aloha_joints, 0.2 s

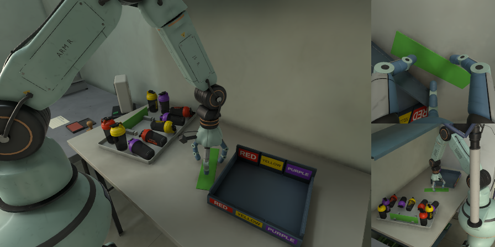R joints 23 38 111 -1 29 -50, 408 -190 29, -6 -2 -100, 88 48 -6, 75, tips 0 -46 147, 40 23 146, -39 23 147. Torso joints 315. Base. Camera -32 -512 516, 62 59 -51, 67 -74 -5
[0.402, 0.671, 1.934, -0.024, 0.507, -0.881, 0.53, 0.000, -0.046, 0.147, 0.040, 0.023, 0.146, -0.039, 0.023, 0.147, 0.315, 0.000, 0.000, 0.000]

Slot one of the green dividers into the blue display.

[0.417, 0.684, 1.951, -0.026, 0.477, -0.887, 0.53, 0.000, -0.046, 0.147, 0.040, 0.023, 0.147, -0.039, 0.023, 0.147, 0.315, 0.000, 0.000, 0.000]
